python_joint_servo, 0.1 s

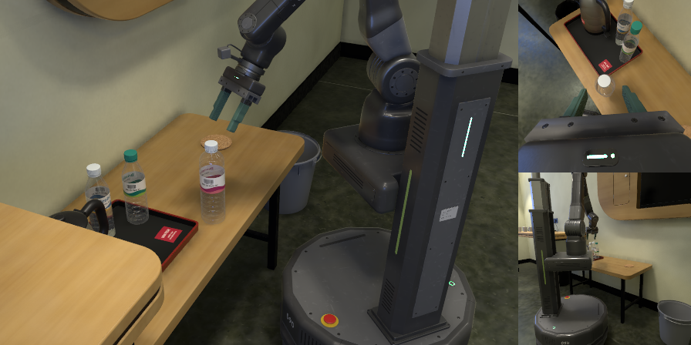R joints -75 24 111 50 21 107, 147 413 779, -14 54 -83, 96 26 0, 64. Torso joints 298. Camera -1026 803 1408, 78 -32 -53, -37 -93 2
arm.servo_j([-1.317, 0.421, 1.942, 0.869, 0.370, 1.862])
arm.gripper.move(0.064)
torso.move(0.298)

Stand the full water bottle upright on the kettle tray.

arm.servo_j([-1.321, 0.450, 1.932, 0.906, 0.356, 1.824])
